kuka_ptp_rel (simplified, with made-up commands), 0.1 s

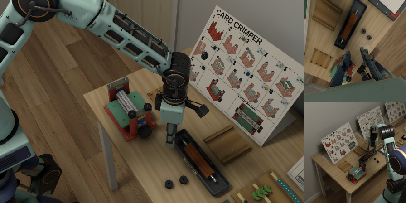R joints 22 34 -15 97 11 51 4, 463 -281 157, 0 0 -100, -71 -70 0, 38. Torso joints 376. Base. Camera 63 -766 1104, 35 51 -78, 83 -56 1

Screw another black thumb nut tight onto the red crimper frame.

PTP_REL {A1 4.30, A2 2.81, A3 2.96, A4 -2.25, A5 -1.47, A6 -1.06, A7 -12.11}
